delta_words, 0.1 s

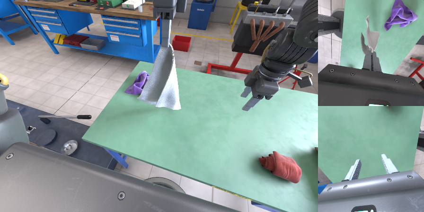R 334 357 304, 0 100 0, -32 0 -95, 60. L 21 169 378, 0 100 0, 21 0 98, 2. Base. Head 15 52. Camera 1367, 0 79 62, 100 0 0

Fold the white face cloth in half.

R right 0 L right 12 up 12 away 4 cw 5 close 2 B500500500 E500500
